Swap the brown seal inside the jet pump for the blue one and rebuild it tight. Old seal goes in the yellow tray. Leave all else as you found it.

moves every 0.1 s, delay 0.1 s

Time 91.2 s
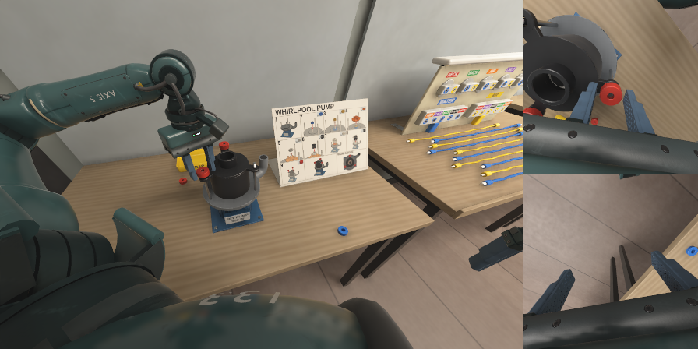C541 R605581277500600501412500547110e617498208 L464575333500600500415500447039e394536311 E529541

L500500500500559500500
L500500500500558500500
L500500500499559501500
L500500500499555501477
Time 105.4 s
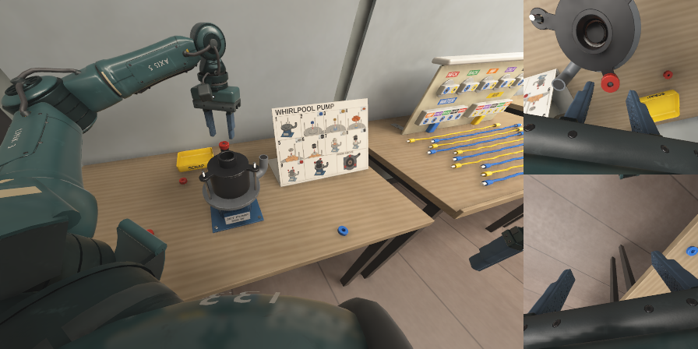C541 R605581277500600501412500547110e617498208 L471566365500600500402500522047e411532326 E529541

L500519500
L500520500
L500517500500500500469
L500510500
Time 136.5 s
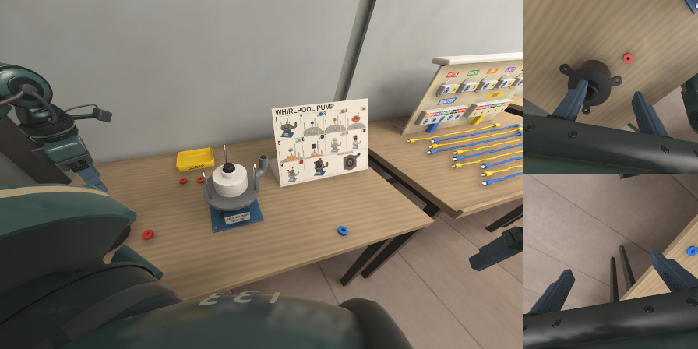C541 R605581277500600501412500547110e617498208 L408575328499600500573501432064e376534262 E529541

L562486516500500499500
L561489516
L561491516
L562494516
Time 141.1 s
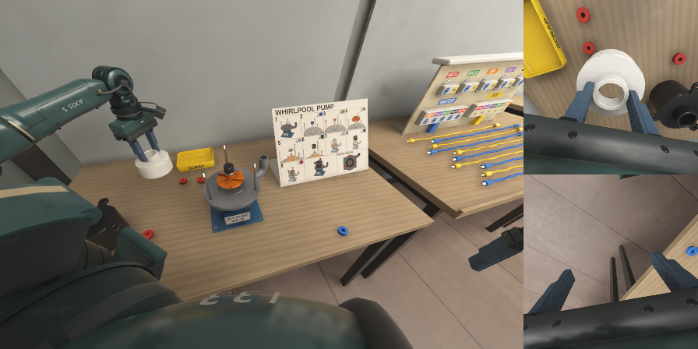C541 R605581277500600501412500547110e617498208 L405591368500600500471500404047e384544297 E529541

L475552509501523501500
L485547506501522501500
L493535503500515500500
L498522501500507500500
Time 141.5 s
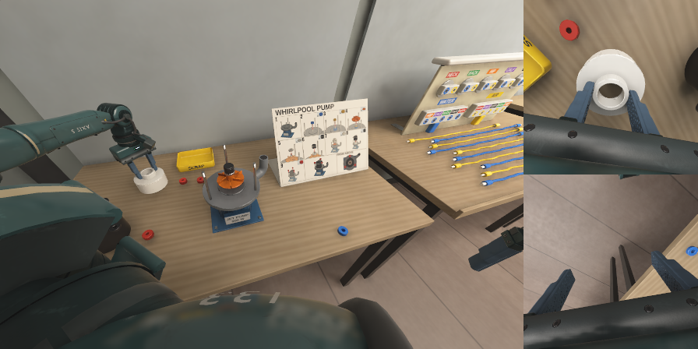C541 R605581277500600501412500547110e617498208 L394613371500600500443500418047e385545299 E529541

L501510500500503500500
hold
hold
L501501500
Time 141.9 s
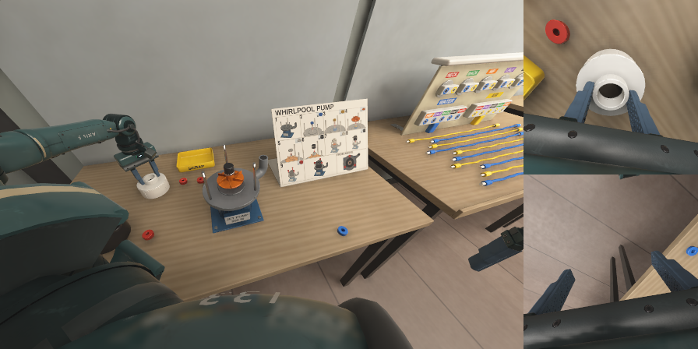C541 R605581277500600501412500547110e617498208 L394616372500600500439500421047e385545299 E529541

L501501500500500500515
L501500500
hold
hold
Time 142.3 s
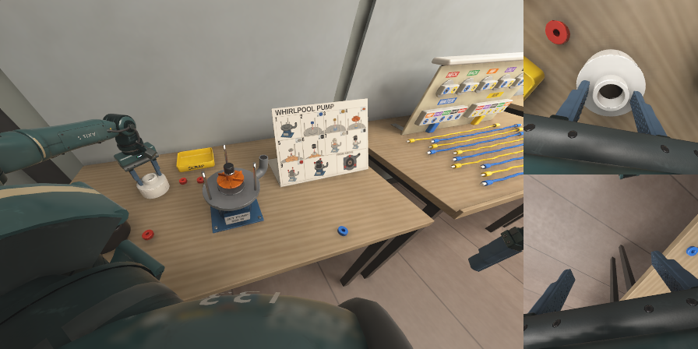C541 R605581277500600500412500547110e617498208 L394616372500600500439500421062e385545299 E529541

L500497500500500500482
L501486500500503500500
L505473498499506500500
L519462494499513500500
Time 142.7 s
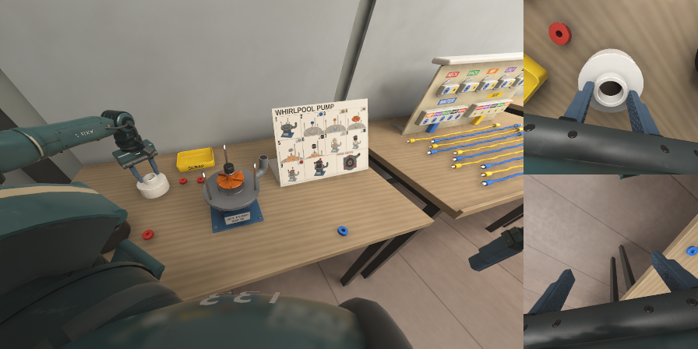C541 R605581277500600500412500547110e617498208 L395610371500600500436500423044e385544298 E529541

L534458490500519500500
L546459486500522500500
L552464484500522500500
L557468483499522500500
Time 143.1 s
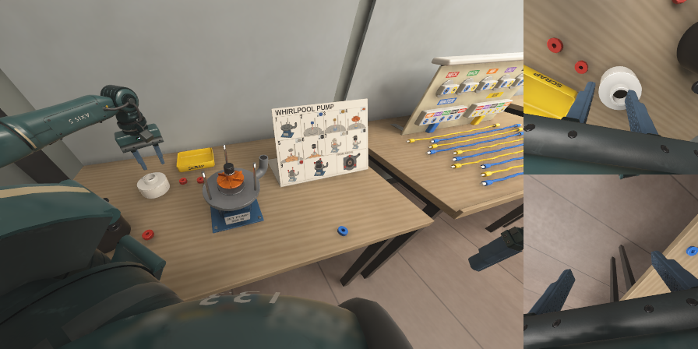C541 R605581277500600500412500547110e617498208 L414592366499600501415500447044e384544297 E529541

L559471482499521500500
L561474481499522499500
L561476481499522499500
L561478481499522499500
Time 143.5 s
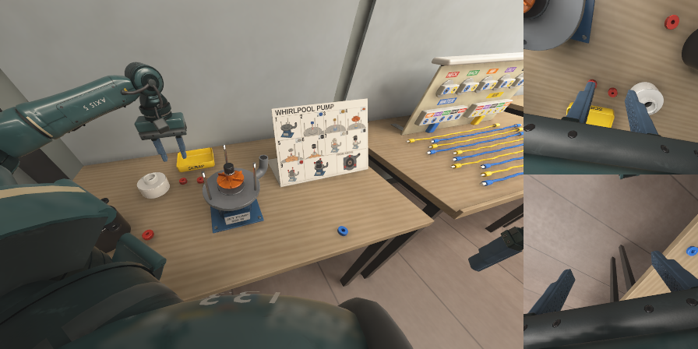C541 R605581277500600500412500547110e617498208 L440580358500600500402500478044e389542306 E529541

L562480481500522500500e525491529
L562483480500522500500e530488532
L559486481499521500500e532490531
L548495485499521499500e530492525
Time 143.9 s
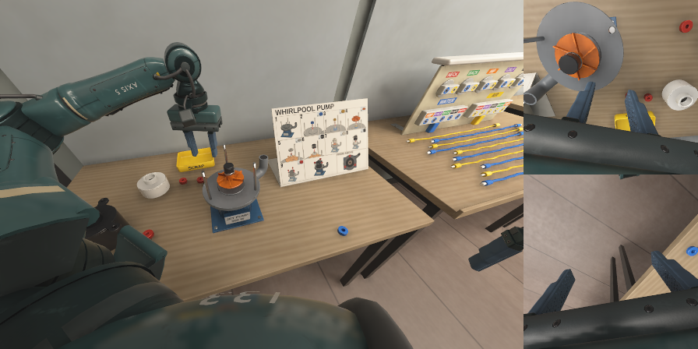C541 R605581277500600500412500547110e617498208 L467572350499600500401499511044e402538320 E529541

L535502489500519499500
L519503494500512499500
hold
hold
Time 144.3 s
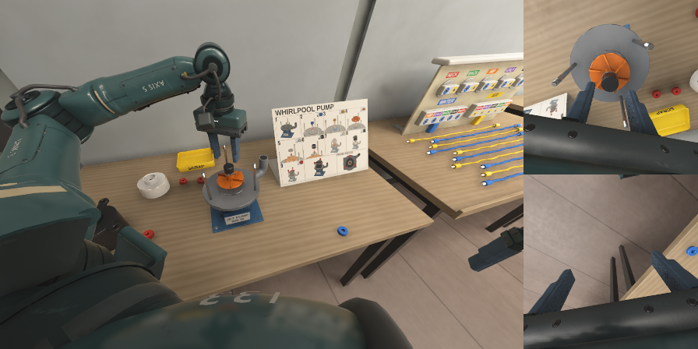C541 R605581277500600500412500547110e617498208 L476573347500600500405500530044e408537324 E529541

hold
hold
L500510500
L501519500
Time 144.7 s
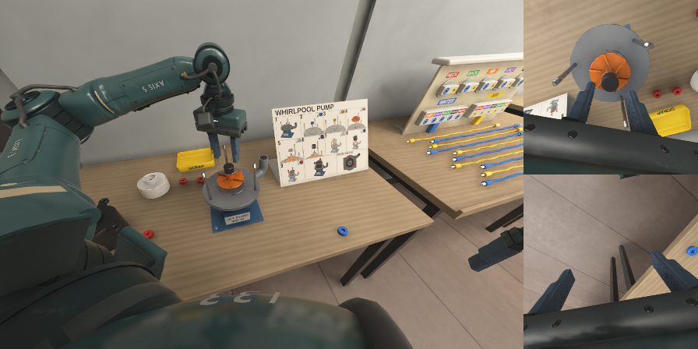C541 R605581277500600501412500547110e617498208 L476575347500600500404500530044e407538324 E529541

L501521500
L500518500500500500470
L499510500
L500503500
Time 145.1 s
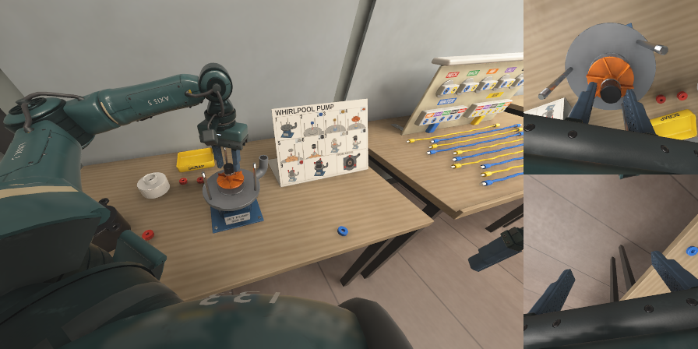C541 R605581277500600500412500547110e617498208 L476582347500600500404500530031e407540324 E529541

hold
hold
hold
L500500500500496500500
L500500500500475500500
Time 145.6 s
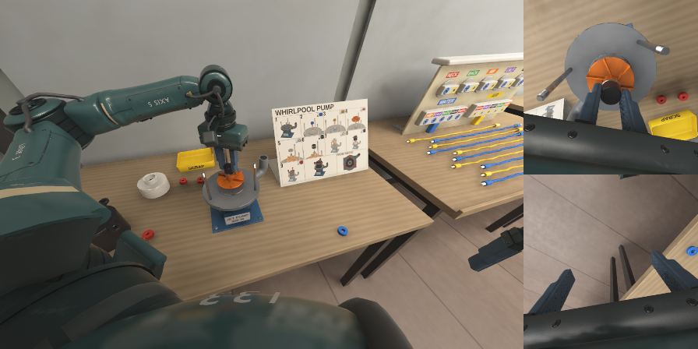C541 R605581277500600501412500547110e617498208 L477582347500600500404500530027e407540324 E529541

L500500500500452500500
L500500500500442500500
L500500500500440500500e499496499
L500500500501440500500
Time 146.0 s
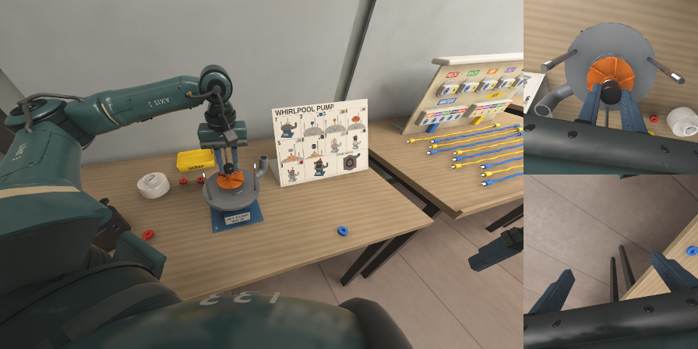C541 R605581277500600500412500547110e617498208 L477582347500600500408500461027e407540324 E529541

L500500500501441500500
L500500500500441500500
L500500500500441500500
L500500500501441500500
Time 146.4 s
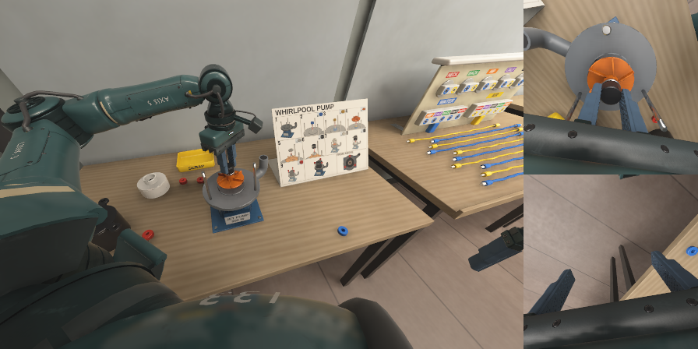C541 R605581277500600500412500547110e617498208 L476582347500600500462500407027e407539324 E529541

L500500500501440500500e499497499
L500500500500441500500
L500500500501441500500
L500500500501440500500
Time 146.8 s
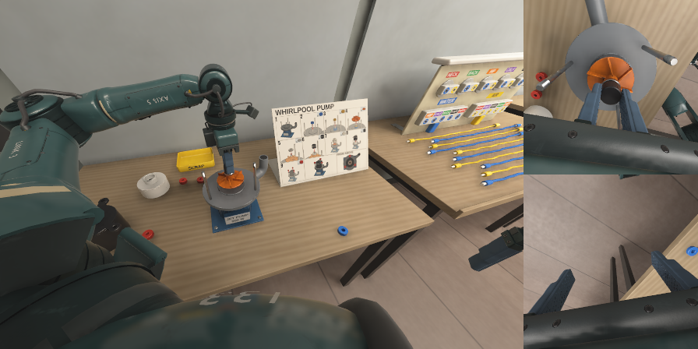C541 R605581277500600500412500547110e617498208 L476582347500600499558499418027e406539324 E529541

L500500500500441500500e501497500
L500500500500441501500
L500500500501441501500
L500500500501441500500
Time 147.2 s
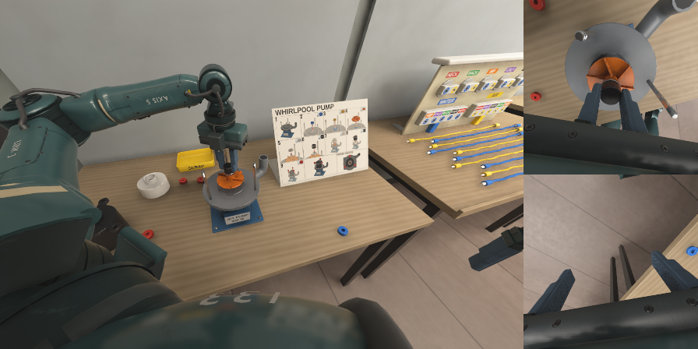C541 R605581277500600501412500547110e617498208 L477582347500600500599499484027e406538323 E529541

L500500500500441500500
L500500500500442500500e501496500
L500500500500441500500
L500500500500440500500
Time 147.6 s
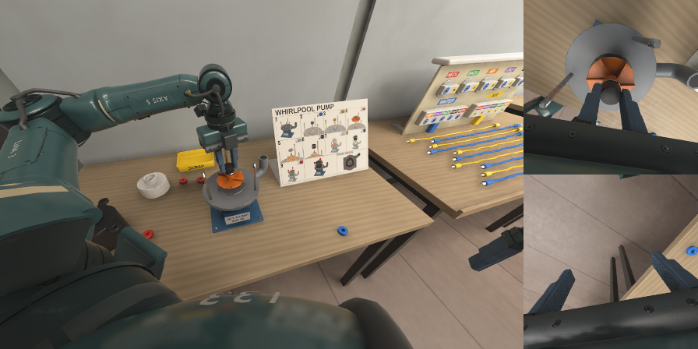C541 R605581277500600501412500547110e617498208 L477582347500600500567500574027e406537323 E529541

L500500500500444500500
L500500500500465500500
hold
hold
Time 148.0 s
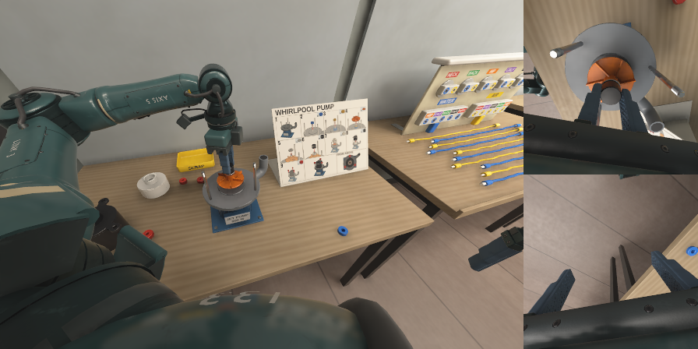C541 R605581277500600500412500547110e617498208 L477582347500600500509500600027e406538323 E529541

hold
L500500500500500500510
hold
hold
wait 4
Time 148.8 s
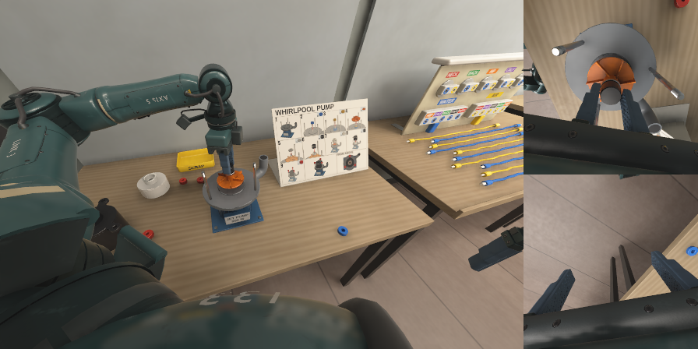C541 R605581277500600500412500547110e617498208 L477582347500600500509500600037e406538323 E529541

hold
L500500500500513500500
L500500500500537500500
L500500500500554500500e501498500
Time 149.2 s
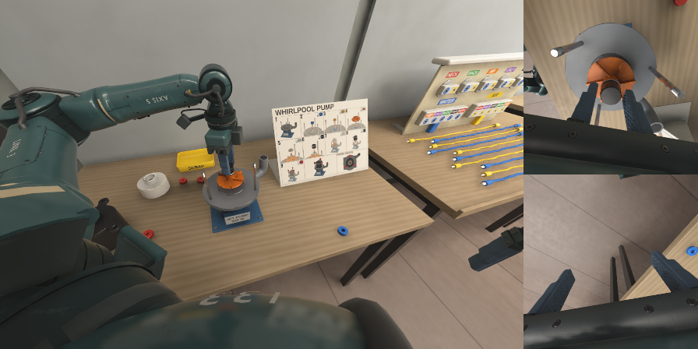C541 R605581277500600500412500547110e617498208 L477582347500600500516500599037e406538323 E529541

L500500500500558500500
L500499500500559500500
L499500500500559501500
L500500501500559500500
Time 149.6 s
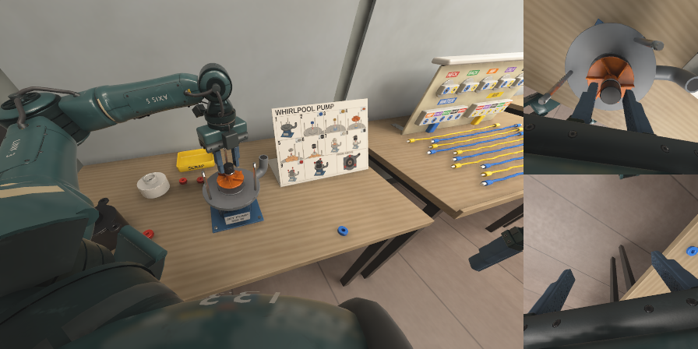C541 R605581277500600500412500547110e617498208 L477581347500600500590500543037e406538323 E529541

L500501500500559500500e501498500
L500500500500559500500
L500500500500559500500
L500500500499559500500
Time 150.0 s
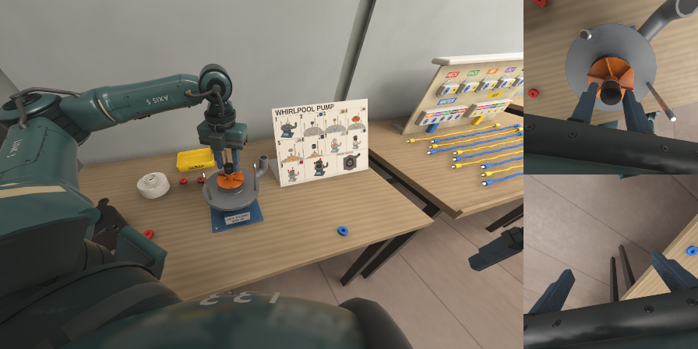C541 R605581277500600501412500547110e617498208 L477582347500600500594500467037e406538323 E529541

L500500500499559500500
L500500500500560500500
L500500500500559500500e500500500
L500500500500559500500
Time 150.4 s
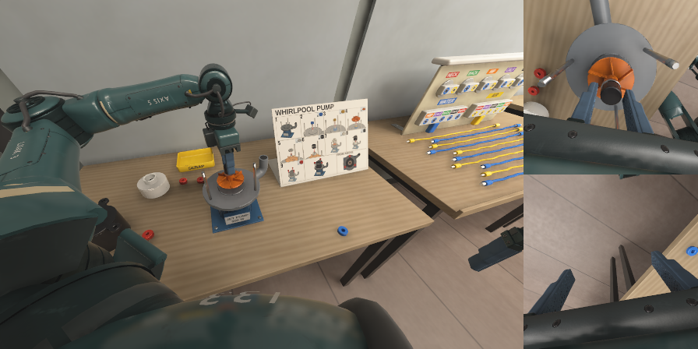C541 R605581277500600500412500547110e617498208 L477582347500600500533500406037e407539324 E529541

L500500500500560500500
L500500500500559500500
L500500500500559500500e501498500
L500500500500559500500
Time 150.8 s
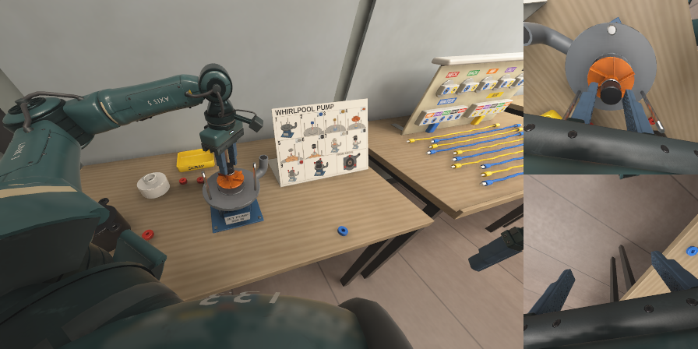C541 R605581277500600500412500547110e617498208 L477582347500600500438500421037e407539324 E529541

L500500500500559500500
L500500500500559500500
L500500500500559501500
L500500500500546501477
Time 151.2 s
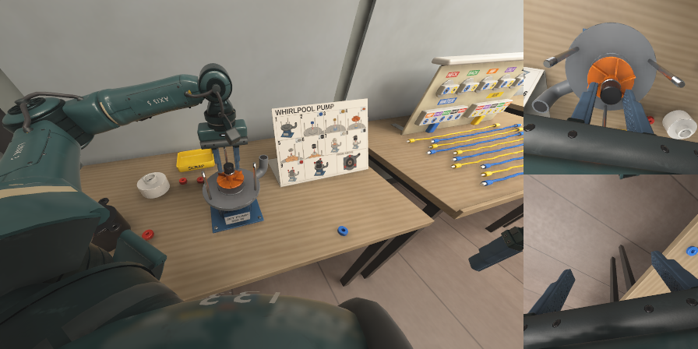C541 R605581277500600500412500547110e617498208 L477582347500600500400500499037e407540324 E529541

L500500500500523500500
hold
hold
hold
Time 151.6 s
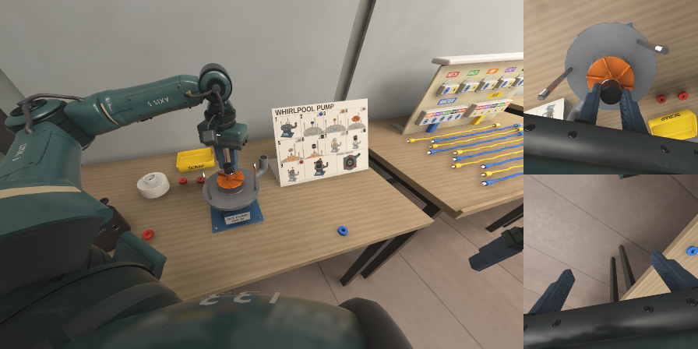C541 R605581277500600501412500547110e617498208 L477582347500600501405500530027e407540324 E529541

hold
L500500500500486500500e501496500
L500500500500463500500
L500500500500447500500
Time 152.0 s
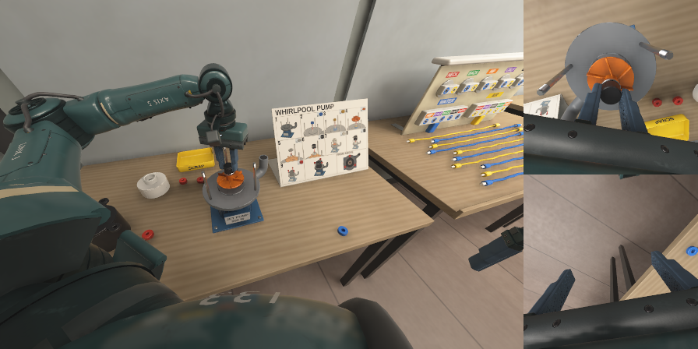C541 R605581277500600501412500547110e617498208 L477582347500600500401500514027e407540324 E529541

L500500500500441500500
L500500500500440500500
L500500500500441500500e498498499
L500500500500441500500
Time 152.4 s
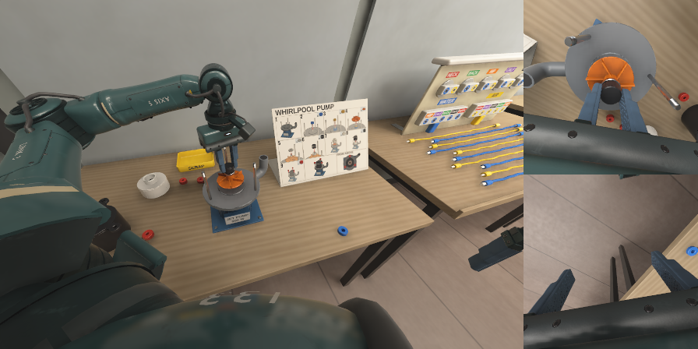C541 R605581277500600501412500547110e617498208 L476582347500600500434500425027e407540324 E529541

L500500500501441500500
L500500500501440500500
L500500500501441500500e499496499
L500500500501441500500
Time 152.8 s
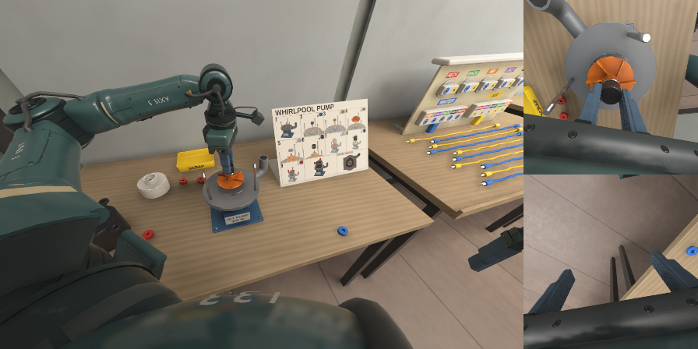C541 R605581277500600500412500547110e617498208 L476582347500600500518500402027e407539324 E529541

L500500500501441500500
L500500500501441500500
L500500501501441500500
L500500501501441500500e499497499
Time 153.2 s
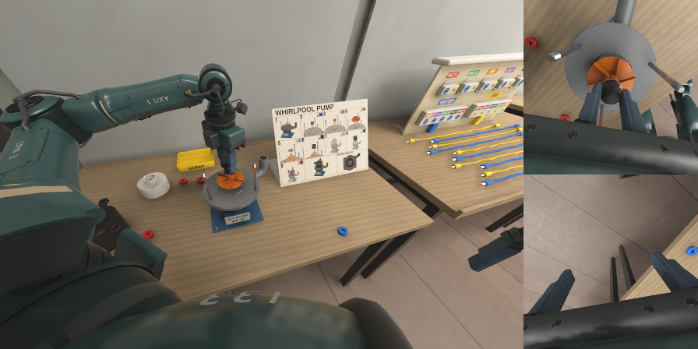C541 R605581277500600500412500547110e617498208 L477582347500600499588499452027e406539324 E529541

L500500501501441500500
L500500501501441501500
L500500501500440501500
L500500501500441500500
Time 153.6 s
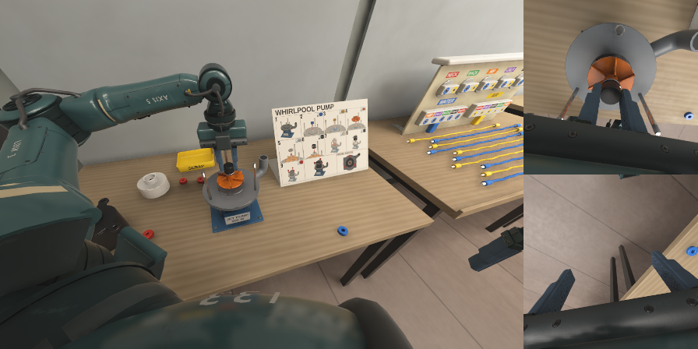C541 R605581277500600501412500547110e617498208 L477581347501600500592500538027e406538323 E529541

L500500501501441501500e500497500
L500500501500441501500
L500500501500440500500
L499500500500454500500
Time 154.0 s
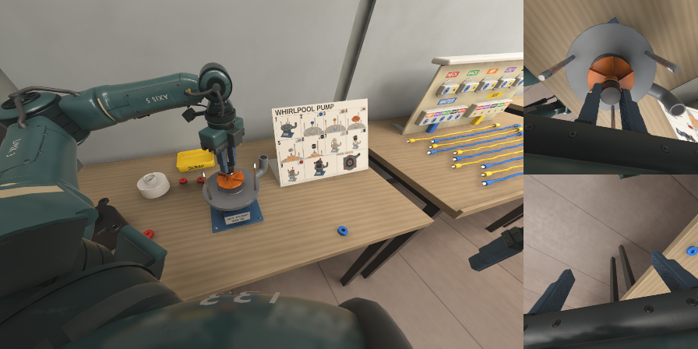C541 R605581277500600501412500547110e617498208 L477581347500600500538500592027e406537323 E529541

L499500500500478500500
hold
hold
L500500500500500500510
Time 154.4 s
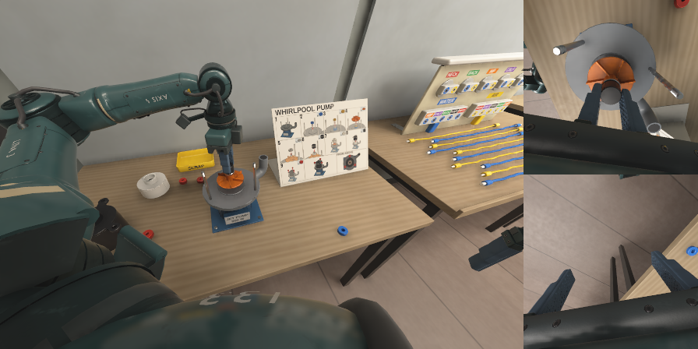C541 R605581277500600501412500547110e617498208 L477581347500600500509500600027e406538323 E529541

hold
hold
L500500500
L500500500500505500500
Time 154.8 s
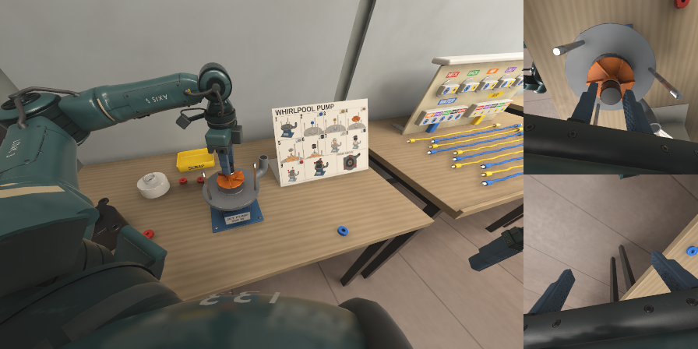C541 R605581277500600501412500547110e617498208 L477581347500600500508500600037e406538323 E529541

L500500500500525500500e501497500
L500500500500547500500
L500500500500557500500
L500500500500560501500
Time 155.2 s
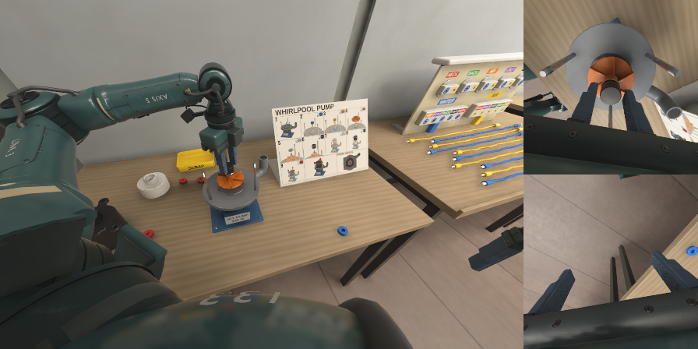C541 R605581277500600501412500547110e617498208 L477581347501600500553500585037e406537323 E529541

L500500500500560500500
L500500500500559500500e501498500
L499500500500558500500
L500500500500560500500
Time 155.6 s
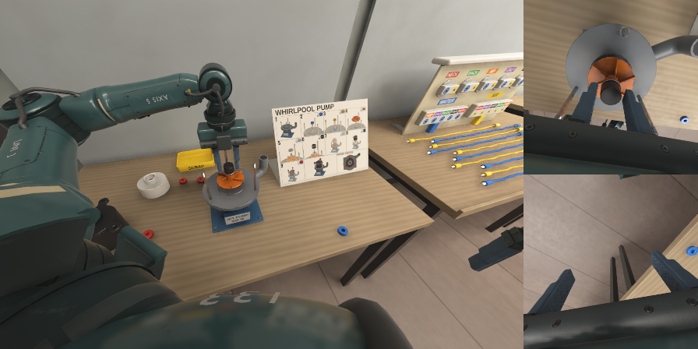C541 R605581277500600501412500547110e617498208 L476581347500600500600500500037e406538323 E529541

L500500500500559500500
L500500500500558500500
L500500500500559500500
L500500500500559501500e502499501
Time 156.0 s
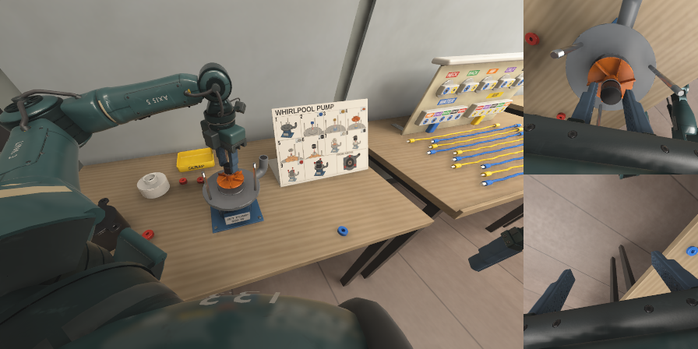C541 R605581277500600500412500547110e617498208 L476581347500600500563500422037e406539323 E529541

L500500500500560501500
L500500500499560500500
L500500500499559500500
L500500500500559500500e501498500
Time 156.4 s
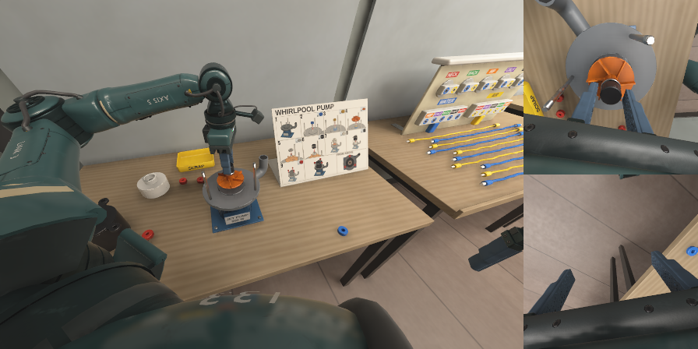C541 R605581277500600500412500547110e617498208 L476581347500600500478500403037e407539324 E529541

L500500500500559500500
L500500500500560500500
L500501500499559500500
L500500500499559500500
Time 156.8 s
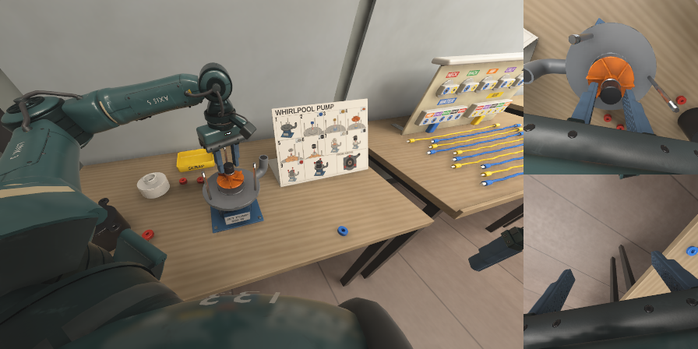C541 R605581277500600501412500547110e617498208 L477581347500600500415500447037e407539324 E529541

L500500500500559500500
L500500500500555500477e501497500
L500500500500533500500
L500500500500512500500
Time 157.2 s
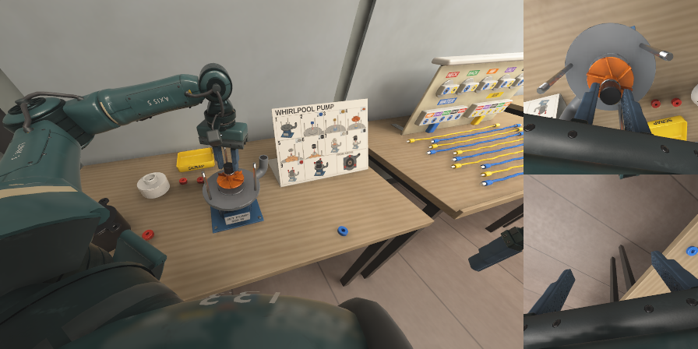C541 R605581277500600501412500547110e617498208 L477581347500600500403500525028e407540324 E529541

L500500500
L500500500500496500500
L500500500500475500500
L500500500500452500500
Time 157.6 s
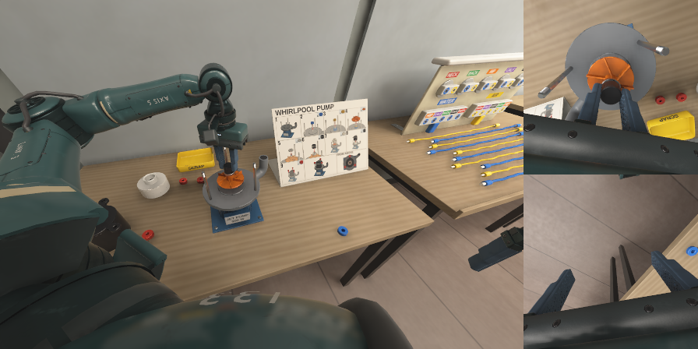C541 R605581277500600500412500547110e617498208 L477581347500600500403500522027e407539324 E529541

L500500500500443500500
L500500500500441500500
L500500500501442500500
L500500500501440500500e499497499
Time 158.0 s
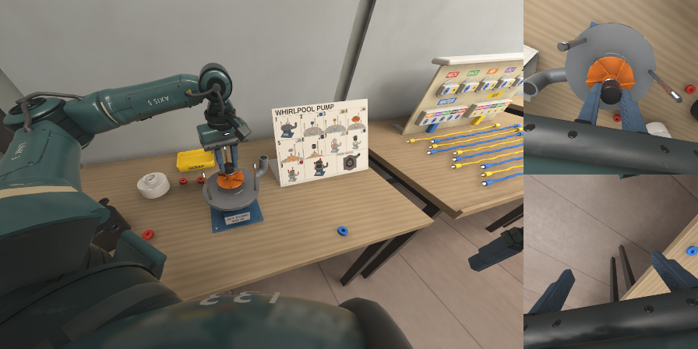C541 R605581277500600500412500547110e617498208 L476581347500600500425500433027e407540324 E529541

L500500500500440500500
L500500500500441500500
L500500500501441500500
L500500500501441500500
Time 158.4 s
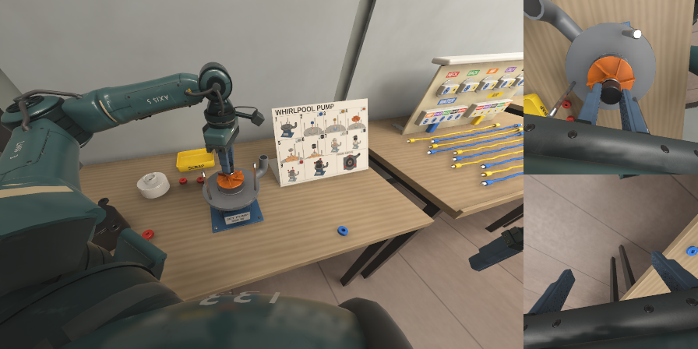C541 R605581277500600501412500547110e617498208 L476581347500600500506500400027e407539324 E529541

L500500500500441500500e499496499
L500500500501440500500
L500500500501441500500
L500500501500441500500
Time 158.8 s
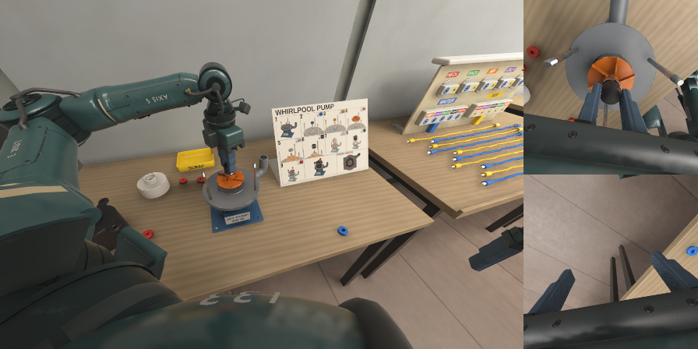C541 R605581277500600501412500547110e617498208 L476581347500600500575500433027e406538323 E529541

L500500501500441500500
L500500501501441501500e500497500
L500500501501441501500
L500500501501441500500
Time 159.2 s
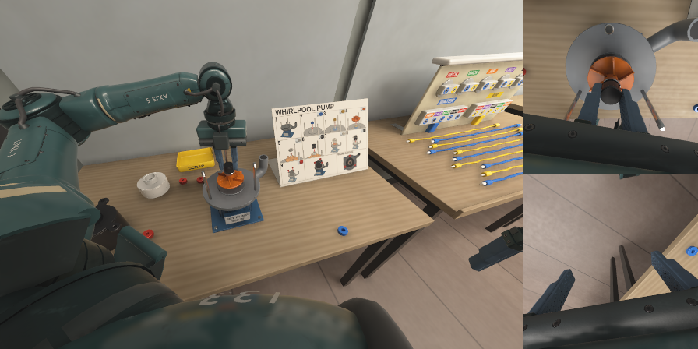C541 R605581277500600501412500547110e617498208 L477581347500600500596500527027e406538323 E529541

L500500501500440500500
L500500501500440500500
L500500501501441501500e500496500
L499500501500444501500
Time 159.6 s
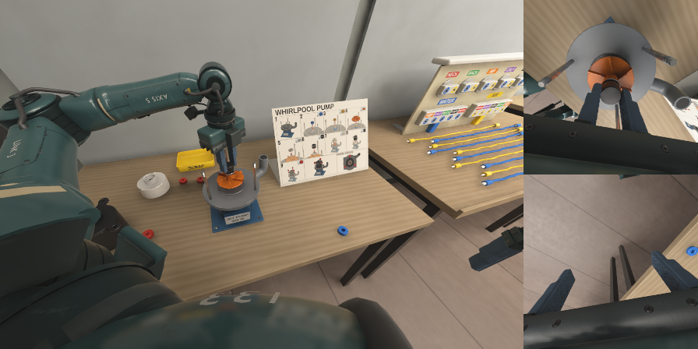C541 R605581277500600501412500547110e617498208 L477581347500600500549500587027e406538323 E529541

L499500500500465500500
L499500500500488500500
hold
hold
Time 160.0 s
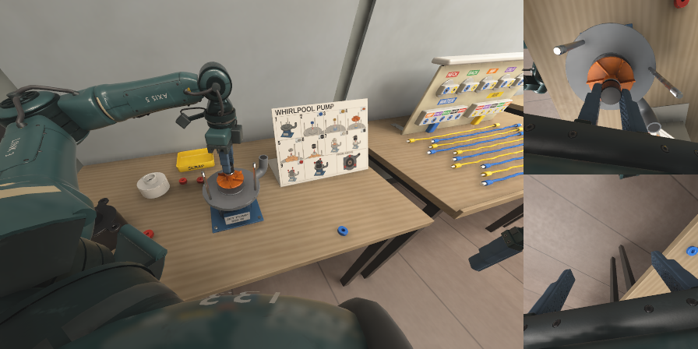C541 R605581277500600500412500547110e617498208 L477581347500600500509500600027e406537323 E529541

L500500500500500500510
hold
hold
L500500500
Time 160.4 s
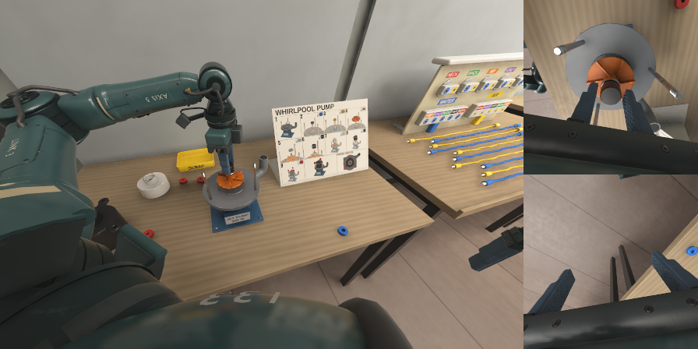C541 R605581277500600500412500547110e617498208 L477581347500600500508500600037e406537323 E529541

L500500500500505500500
L500500500500525500500
L500500500500547500500
L500500500500557500500
